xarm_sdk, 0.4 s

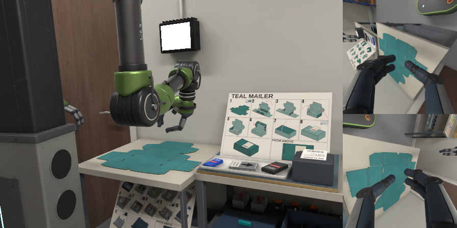R 425 -151 193, 10 71 -70, -10 71 70, 19, tips 0 -18 145, 12 18 147, -12 18 147. L 425 256 191, 10 -71 -70, 10 70 -70, 19, tips 0 19 145, 12 -17 146, -12 -17 146. Base. Camera -600 -555 418, 93 34 -16, 33 -94 -6
right.set_servo_cartesian([425.2, -150.6, 193.0, 135.0, 8.1, 179.7])
right.set_gripper_position(128)
right.move_thumb(0.0, -18.4, 145.1)
right.move_index(11.5, 17.6, 146.6)
right.move_middle(-11.5, 17.6, 146.6)
left.set_servo_cartesian([425.2, 255.6, 191.2, -134.8, 8.0, -180.0])
left.set_gripper_position(128)
left.move_thumb(0.0, 18.9, 145.5)
left.move_index(11.5, -17.2, 146.2)
left.move_middle(-11.5, -17.2, 146.2)
base.move(0.0, 0.0, 0.0)

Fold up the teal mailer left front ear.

right.set_servo_cartesian([426.2, -150.7, 192.5, 135.0, 8.1, 179.7])
right.set_gripper_position(130)
right.move_thumb(0.0, -18.7, 145.2)
right.move_index(11.5, 18.2, 146.5)
right.move_middle(-11.5, 18.2, 146.5)
left.set_servo_cartesian([426.0, 255.5, 191.0, -134.8, 8.0, -180.0])
left.set_gripper_position(131)
left.move_thumb(0.0, 19.1, 145.6)
left.move_index(11.5, -16.7, 145.6)
left.move_middle(-11.5, -16.7, 145.6)
base.move(30.7, 47.9, -9.3)
